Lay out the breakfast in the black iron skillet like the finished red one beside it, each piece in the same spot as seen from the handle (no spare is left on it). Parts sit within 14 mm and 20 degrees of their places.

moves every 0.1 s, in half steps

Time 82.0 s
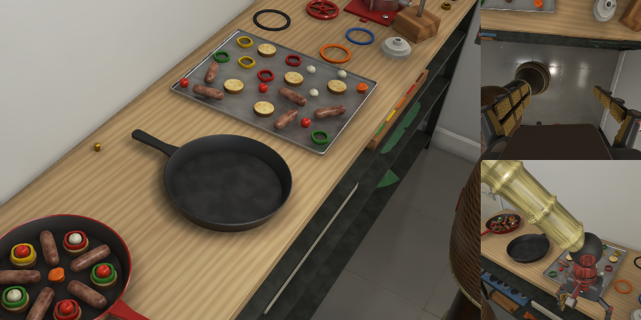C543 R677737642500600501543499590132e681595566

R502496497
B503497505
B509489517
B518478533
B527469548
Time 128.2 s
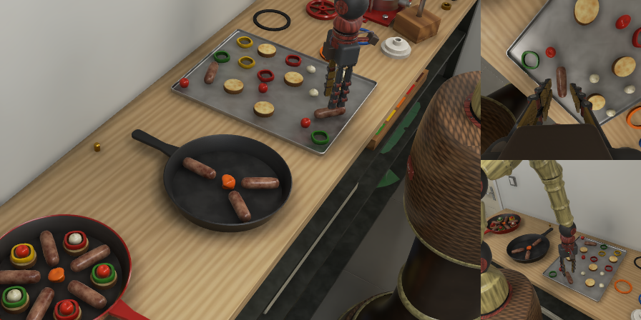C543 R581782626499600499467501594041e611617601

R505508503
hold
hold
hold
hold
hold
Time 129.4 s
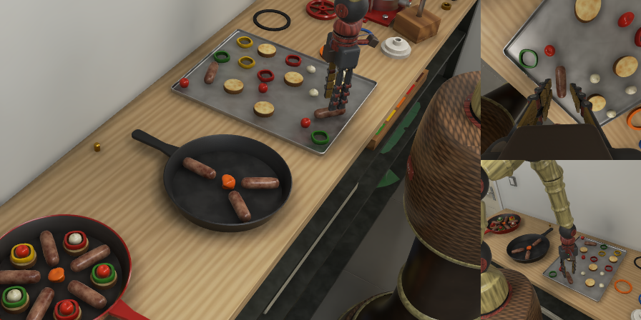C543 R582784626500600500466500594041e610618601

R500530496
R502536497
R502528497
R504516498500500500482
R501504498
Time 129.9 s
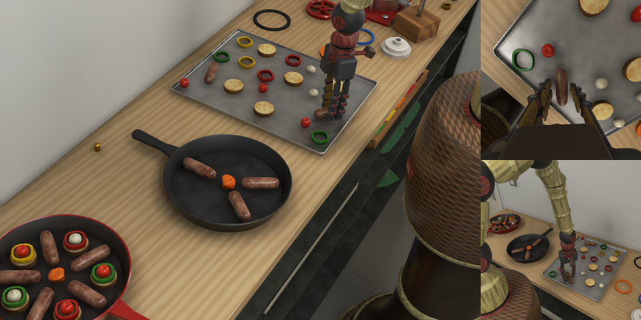C543 R581792626500600500466500594041e607624604

R503502499
R501498498
hold
hold
hold
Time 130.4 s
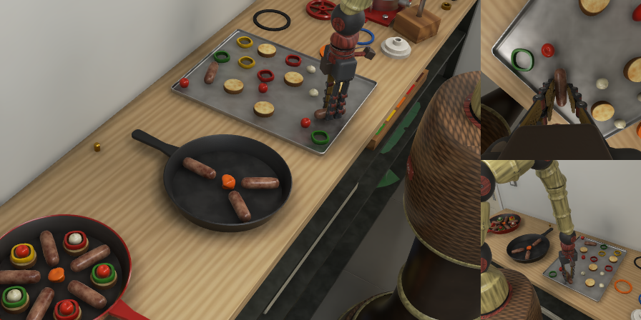C543 R581793626500600500466500594027e606625604

hold
hold
R503486499
R501474498
R499456497
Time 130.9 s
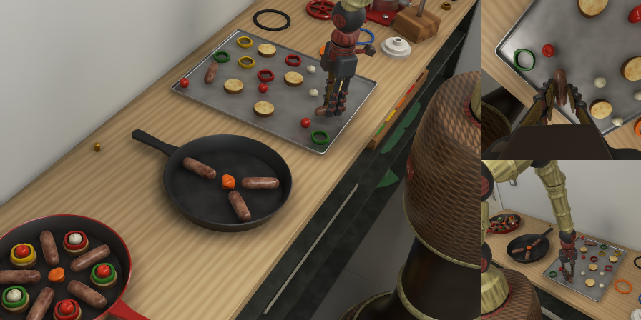C543 R581790626500600500466500594027e607623604

R494442490500498500500
R473438468500496500500
R449448444500492500500
R435464429500490500500
R428478422500492500500
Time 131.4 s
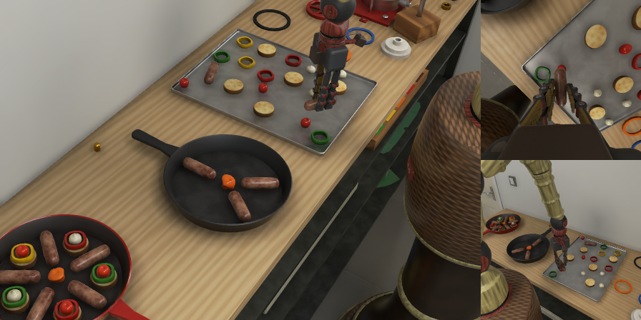C543 R570777614500600501461499592027e607614592

R426488421500492500500
R428494422497492501500
R429496420497492501500
R427496419498492503500
R427498419499490502500
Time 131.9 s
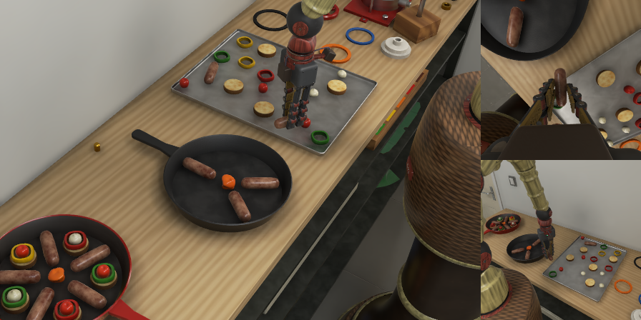C543 R549776593500600501454499589027e598615578

R427498419499490502500
R426498421499492502500
R426498421497492501500
R428498422497490501500
R426498421499490502500
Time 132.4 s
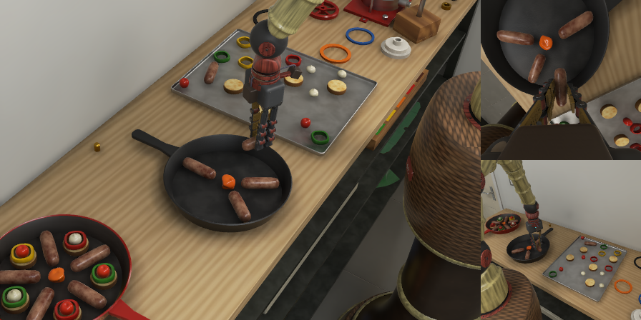C543 R531776574501600501447500585027e588619565

R428500422499492502500
R428500422499492502500
R427500424497492501500
R427502424497492501500
R432506430498492503500
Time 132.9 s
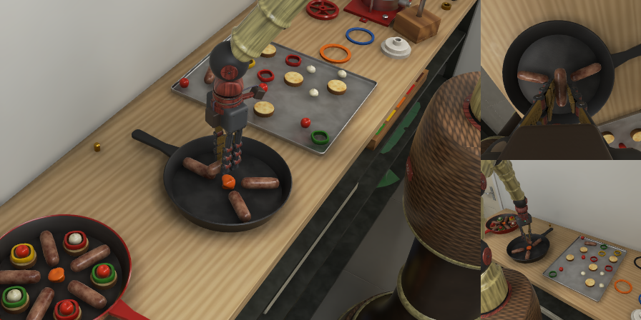C543 R509777551501600501440500580027e578628553

R441510439498492503500
R456514453499494502500
R466516463499496502500
R482518480499496502500
R492514493
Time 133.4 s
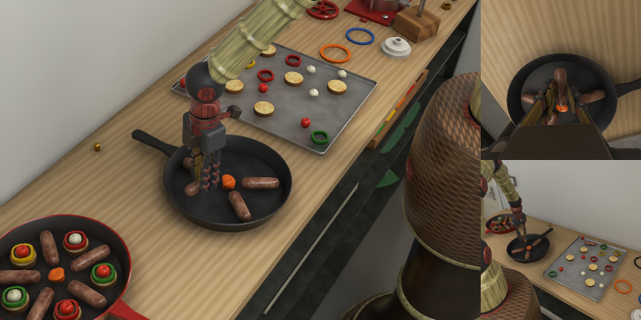C543 R498783540500600500436500577027e572637546

R500506500
hold
hold
hold
hold
R501496503
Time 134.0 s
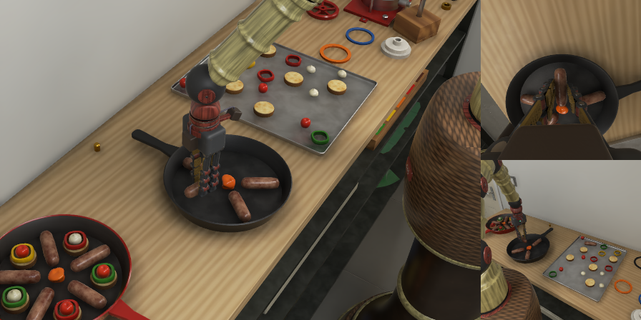C543 R498783540500600500436500577027e571638546

hold
R500494507
hold
hold
hold
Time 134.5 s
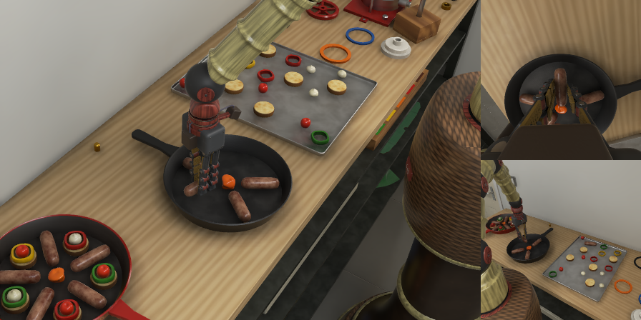C543 R498783541500600500436500577027e571638547

R501502498
R498508499
R498520499
R498526499
R502530501
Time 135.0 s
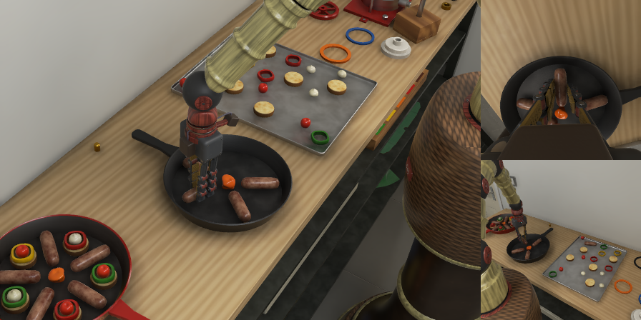C543 R497788540500600500436500577027e569641546

R502526501
R503518502
R503510502500500500510
hold
hold
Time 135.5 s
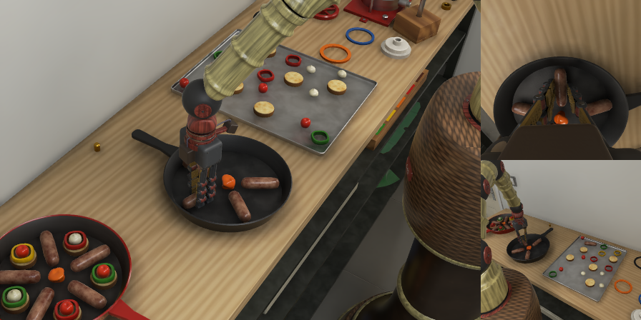C543 R497793540500600500436500577027e568645546

hold
hold
hold
hold
R502488501
R503474502499500502504
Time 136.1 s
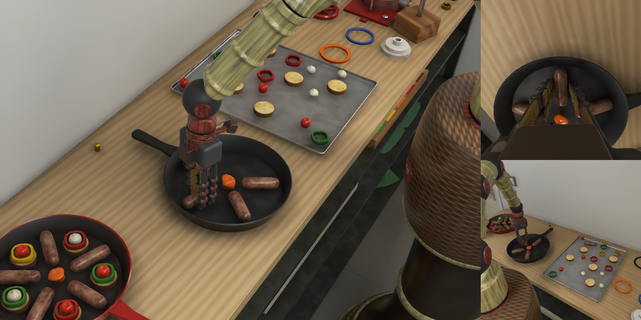C543 R497792540500600500436500577037e568645546

R501452505
R502438515500498500500
R502442548500492500500
R505456582498486499500
R503472604498482499500
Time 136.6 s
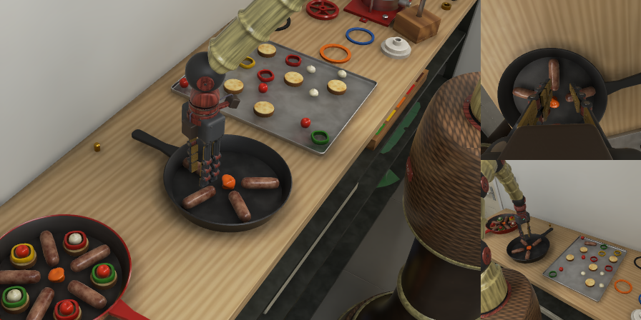C543 R498780549500600500432500573041e572635552

R502482610500482500500
R504490611501484498500
R505494610501484498500
R505496610502482501500
R505496610502482501500
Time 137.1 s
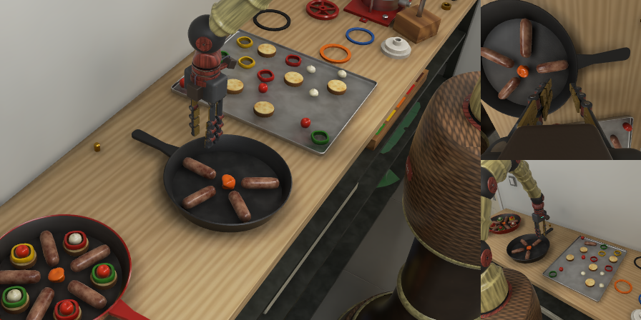C543 R498778576501600499422501563041e573635568

R504496611502482501500
R504498611500484500500
R505498610500484500500
R502496610502482501500
R505496610502482501500
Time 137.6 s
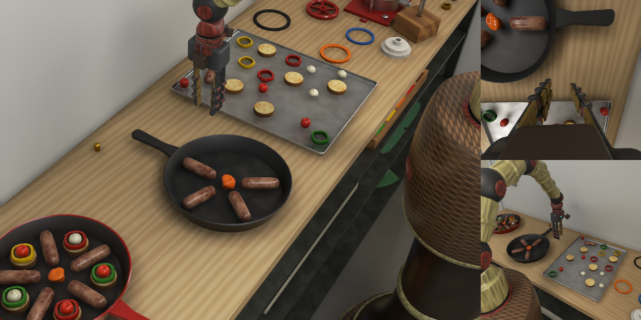C543 R499777609500600499412500547041e574638584

R506496608502484501500
R503496609502484501500
R504498607502482501500
R504500607502482501500
R504500607502484501500
